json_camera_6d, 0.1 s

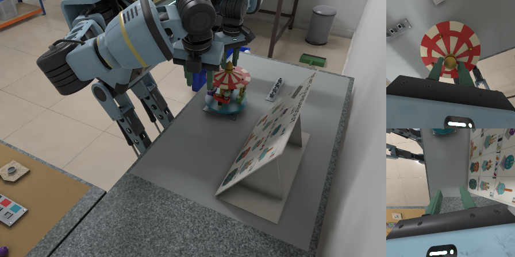R 17 -118 765, 6 56 83, 96 21 -21, 42. L 132 -238 1099, 0 75 66, -90 28 -32, 36. Base. Camera 1549, 0 -75 -66
{"right": {"position": [0.017, -0.118, 0.765], "rotation": [0.290, -0.805, 0.518, 0.955, 0.210, -0.208], "gripper": 0.042}, "left": {"position": [0.132, -0.238, 1.099], "rotation": [0.427, 0.598, -0.678, -0.904, 0.281, -0.321], "gripper": 0.036}, "base": [0.000, 0.000, 0.000]}

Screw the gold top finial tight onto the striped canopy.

{"right": {"position": [0.017, -0.118, 0.765], "rotation": [0.290, -0.805, 0.518, 0.955, 0.210, -0.208], "gripper": 0.042}, "left": {"position": [0.132, -0.238, 1.099], "rotation": [0.802, 0.395, -0.448, -0.598, 0.531, -0.601], "gripper": 0.036}, "base": [0.000, 0.000, 0.000]}
